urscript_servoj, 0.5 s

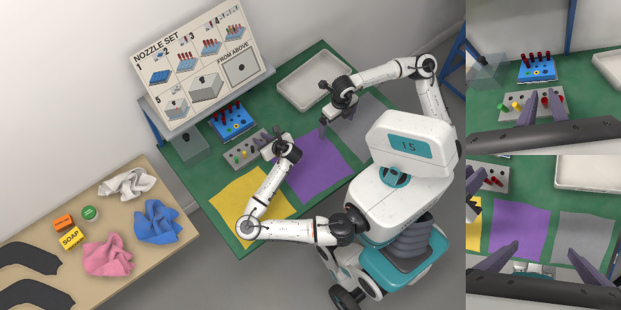R joints 128 16 -92 92 -53 97 -103, 371 -24 175, 0 0 -100, 0 -100 0, 128. L joints 81 53 -68 126 47 -87 68, 552 207 91, 77 0 -64, 0 -100 0, 28. Torso joints 195. Base. Camera -244 720 1763, 42 -20 -88, -58 -81 -9
servoj([2.2286, 0.2859, -1.6071, 1.6036, -0.9316, 1.6942, -1.7948]) # right
rq_move(0) # right
servoj([1.4137, 0.9238, -1.1826, 2.2057, 0.8226, -1.5239, 1.1800]) # left
rq_move(200) # left
set_torso([0.195])
set_base([0.000, 0.000, 0.0000])

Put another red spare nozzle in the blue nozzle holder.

servoj([2.2294, 0.2855, -1.6069, 1.6032, -0.9315, 1.6949, -1.7948]) # right
servoj([1.3745, 0.9420, -1.2419, 2.2262, 0.7579, -1.4779, 1.2208]) # left
set_base([0.000, 0.000, -0.0003])
